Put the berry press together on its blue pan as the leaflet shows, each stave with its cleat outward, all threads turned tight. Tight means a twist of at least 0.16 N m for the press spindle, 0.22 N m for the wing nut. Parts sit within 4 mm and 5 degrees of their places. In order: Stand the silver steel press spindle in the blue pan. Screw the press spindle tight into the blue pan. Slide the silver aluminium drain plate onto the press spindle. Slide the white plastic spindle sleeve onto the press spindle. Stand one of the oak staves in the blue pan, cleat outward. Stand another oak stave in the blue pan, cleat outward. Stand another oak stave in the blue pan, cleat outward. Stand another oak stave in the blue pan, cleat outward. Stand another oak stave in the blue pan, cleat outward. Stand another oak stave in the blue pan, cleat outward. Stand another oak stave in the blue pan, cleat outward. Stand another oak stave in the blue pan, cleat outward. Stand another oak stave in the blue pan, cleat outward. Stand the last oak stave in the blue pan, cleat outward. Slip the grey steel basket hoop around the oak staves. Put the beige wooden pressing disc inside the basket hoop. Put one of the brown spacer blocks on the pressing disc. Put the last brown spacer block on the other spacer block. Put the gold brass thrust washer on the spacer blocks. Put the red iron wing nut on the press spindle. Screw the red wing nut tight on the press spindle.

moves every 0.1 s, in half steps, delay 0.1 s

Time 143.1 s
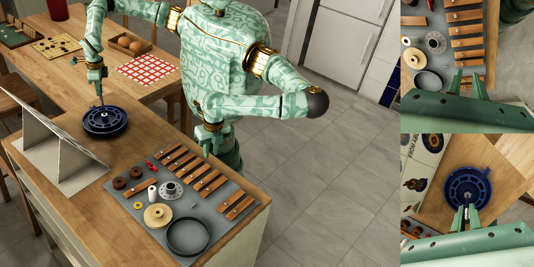C542 R404718554499600500491500600011e405646625 L516716467500600501590500543024e588652461

R503500501500498500500
R503500503501464497500
R505500502501420497500
R506498499499394498500
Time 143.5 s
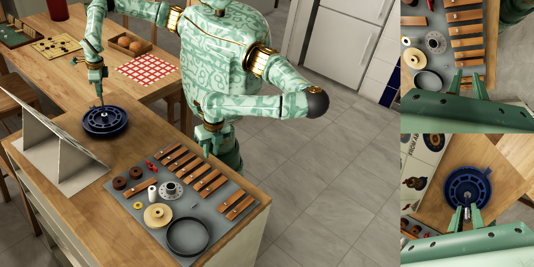C542 R404718554499600500482500598019e404647625 L516716467500600501590500543024e588652461

R504498500500386500500
R503500501500386500500
R501500502500388500500
R501500502500388500500
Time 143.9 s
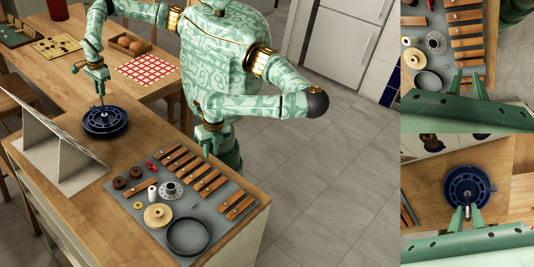C542 R405717554500600500418500557019e404652626 L516716467500600501590500543024e588652461

R503500501500388500500
R503500501500388500500
R501500502500388500500
R501500502497388499500
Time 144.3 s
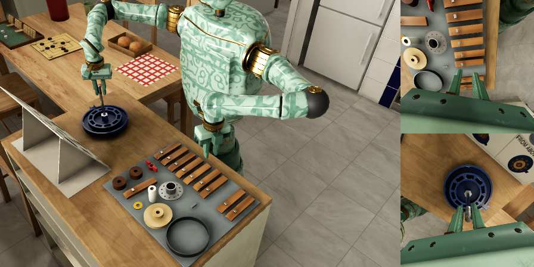C542 R405717554501600500402501479019e403657627 L516716467500600501590500543024e588652461

R501500502497388499500
R501500502500388500500
R501500502500388500500e499512498
R501500502500386500500
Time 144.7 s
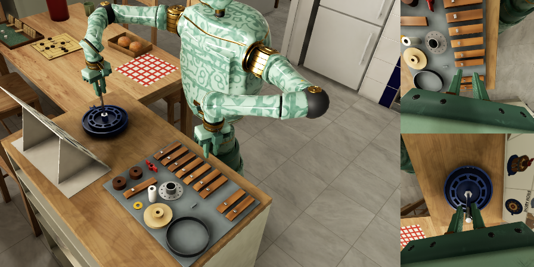C542 R405717554501600500447500415019e403662627 L516716467500600501590500543024e588652461

R501498502498386501500
R501498502498388501500
R501500502500386500500
R500500500500388500500
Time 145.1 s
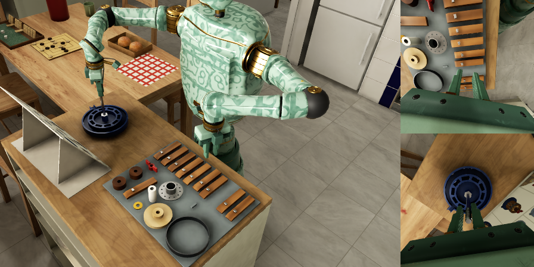C542 R405717554501600500526500403019e403665627 L516716467500600501590500543024e588652461

R500500500500390500500
R501500502500420500500
R501500502500462500500
hold
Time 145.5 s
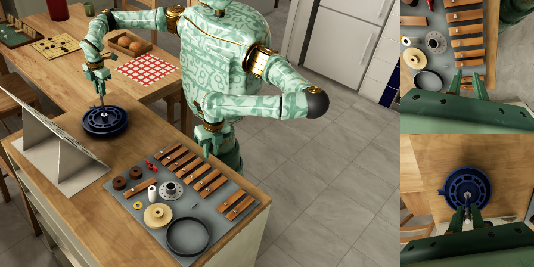C542 R405718554501600501584500446019e403669626 L516716467500600501590500543024e588652461

R500498500500500500481
hold
hold
hold
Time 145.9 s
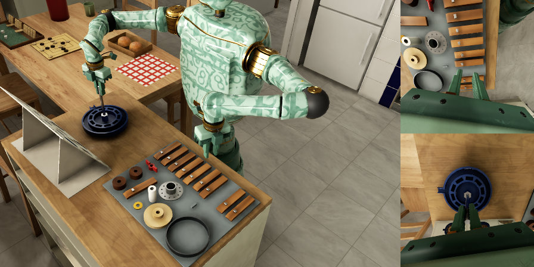C542 R405718554501600501586500449011e403670626 L516716467500600501590500543024e588652461

R500500500500502500500
R500500500500534500500
R502500499500576500500
R500500500500604500500
R500500500500612500500
